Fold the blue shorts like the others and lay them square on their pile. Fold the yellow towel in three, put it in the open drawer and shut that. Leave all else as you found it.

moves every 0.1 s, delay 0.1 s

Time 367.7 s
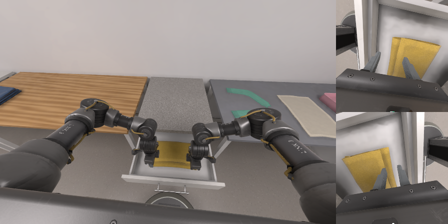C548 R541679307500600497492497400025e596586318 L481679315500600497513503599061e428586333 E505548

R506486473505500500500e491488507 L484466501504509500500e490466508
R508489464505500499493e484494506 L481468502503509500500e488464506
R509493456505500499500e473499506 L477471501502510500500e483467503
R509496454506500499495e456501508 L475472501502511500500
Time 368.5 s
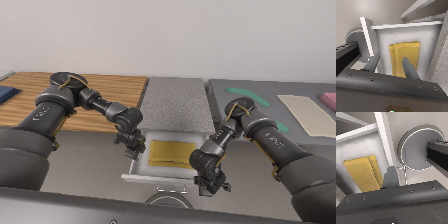C548 R546673281501599512493512401000e572582323 L465655316500600507539494592061e416561337 E505548

R501524489 L482486498501507500500e482483496
R501523497e509520492 L488490499501505501500e486491495
R501522502e525516492 L491494499500504501500e490495497
R501520503e536516490 L494494501500503501500
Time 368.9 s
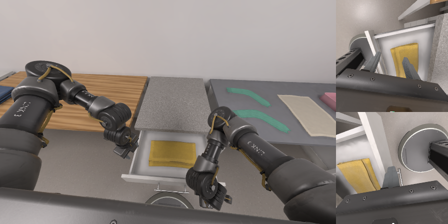C548 R546680276501599517493517402000e562590320 L457648316501600509548492587061e409552336 E505548

R501522502e533519490 L496498499
R500519504e528514492 L497498499500501500500
R500512503e516507495
Re507502498
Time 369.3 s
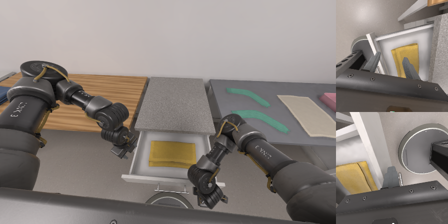C548 R546689277502599517493517402000e574598316 L455648315501600509551492586061e407552335 E505548

R500500500
hold
hold
hold
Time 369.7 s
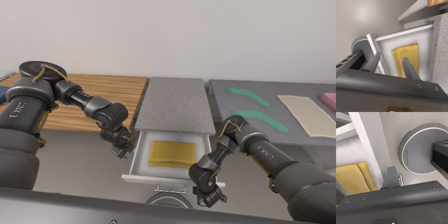C548 R547691278501599517493517402000e576598316 L455648315501600509551492586061e406552334 E505548

R500502503501500500500e504503498
R500503506502501500500e509506496
R501504508e512506494
R501502510502500500500e512504495
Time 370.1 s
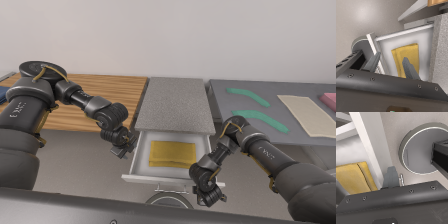C548 R547691279501598518492518402000e578599315 L455648315501600509551492586061e406552334 E505548

R502501510503499500500e510502497
R501501511503499500500
R501501512503499500500
R501501516504498499500
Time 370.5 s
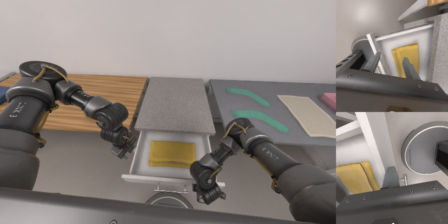C548 R547692282501598521493521402000e582600314 L455648315501600509551492586061e406552334 E505548

R501501517504497500500
R501501518504496500500e515500498
R501501519504496500500e523504494
R501501519505495500500e526506491
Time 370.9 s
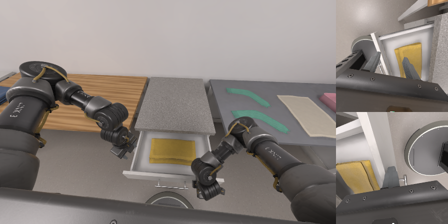C548 R548692287501597525496525403000e585599314 L455648315501600509551492586061e406552334 E505548

R501501521506494500500e528506489
R501501522506494500500e530505488
R501501523507495500500e530504489
R501501524507495501500e527498491
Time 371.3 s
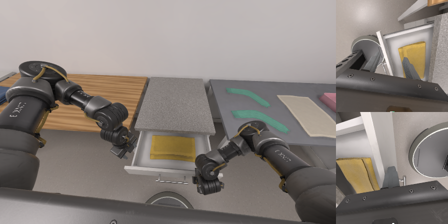C548 R548692294499595531503531405000e595601311 L455648316501600509551492586061e406552335 E505548

R501501525508495501500e526495493
R501500526508494501500e525492494
R502500527509494501500e521489497
R502500528510494501500e513485503
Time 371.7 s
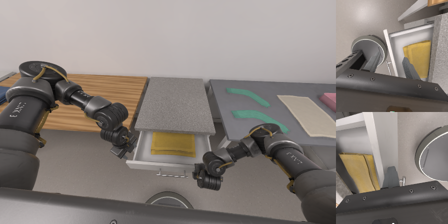C548 R548693303496592539509540409000e605600307 L455648315501600509551492586061e406552335 E505548

R502500529511495501500e503483508
R502500529511495502500e496485510
R502500528510495502500e497492506
R502500528510495502500e505502497
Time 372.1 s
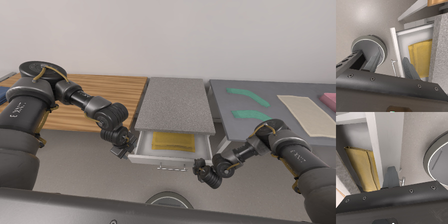C548 R549693313491586550515551415000e607595309 L455648315501600509551492586061e406552335 E505548

R502500528509496502500e510509490
R502500527509497502500e509511489
R502500526509498502500e506509491
R501500525508498502500e505509491 L499500501
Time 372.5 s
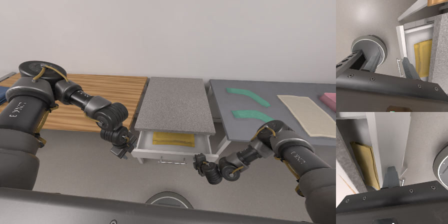C548 R550693323485579559518561423000e610596307 L455648315501600509551492586061e406551335 E505548

R501500525508498502500e506510490
R501500523507498502500e507511489
R501501521507499501500e507511488
R501501520506499501500e507511488 L500500500
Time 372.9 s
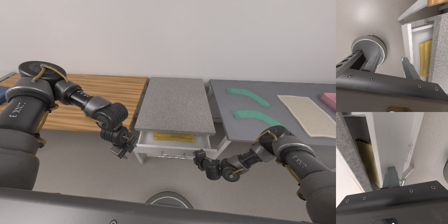C548 R551693332482572567519569430000e612600303 L455648316501600509551492586061e406552334 E505548

R501501519506499501500e507511487
R501501518505499502500e507511488
R501501517505499502500e505509489
R501501516505499501500e503508492
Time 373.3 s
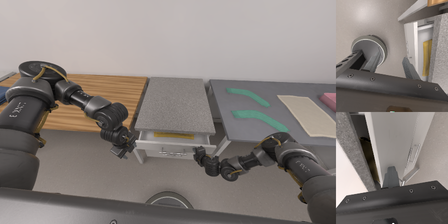C548 R551694339479566572518575436000e615604298 L455648316501600509551492586061e406552335 E505548

R501501515504499501500e501506494
R501501514504499501500e501506494
R501501514504499501500e501506494
R501501513503500501500e500506494
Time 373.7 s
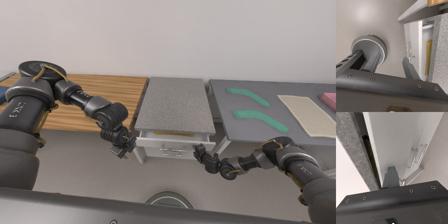C548 R552694345477561575518579441000e616607296 L455648316501600509551492586061e406552335 E505548

R501501511503500501500e501506494
R501501511503500501500e500506494
R501501511503500501500e500506494
R501501510502500501500e500505495
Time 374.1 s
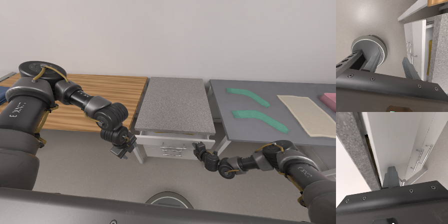C548 R552694349476558578517582445000e616609293 L455648316501600509551492586061e406552335 E505548

R501501507e500503497
hold
hold
hold
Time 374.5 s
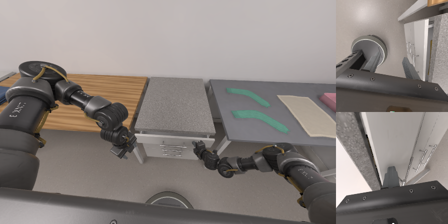C548 R552694351475556579517583447000e616611292 L455648316501600509551492586061e406552334 E505548

R500501502
R501501504e501502498
R501501506e501503496
R501501507e502504495
R501501507e501502497
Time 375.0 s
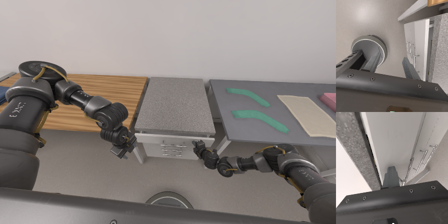C548 R552694353475556579517583447000e616611291 L455648316501600509551492586061e406552335 E505548

R501501508
R501501507
R501501508
R501501507
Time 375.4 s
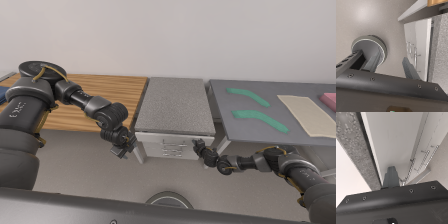C548 R553694355475556579517583447000e617612290 L455648316501600509551492586061e406552335 E505548

R501501507
R501501507
R501501508
R501501508
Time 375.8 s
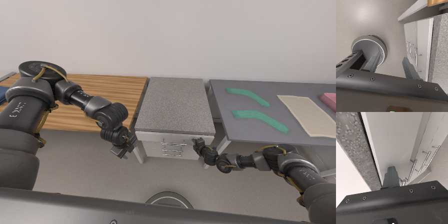C548 R553694357475556579516583447000e616611291 L455648316501600509551492586061e406552335 E505548

R501501508
R501501507
R501501508
R501501508
